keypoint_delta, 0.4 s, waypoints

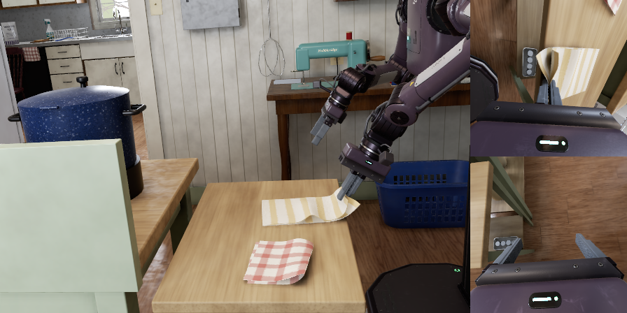R 226 430 1570, -56 83 6, 11 0 99, 110. L 229 470 1143, -51 86 3, -86 -52 3, 3. Camera 1224, -2 29 96, 100 8 0

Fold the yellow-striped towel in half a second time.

R500500500 L459476500566535496563520496
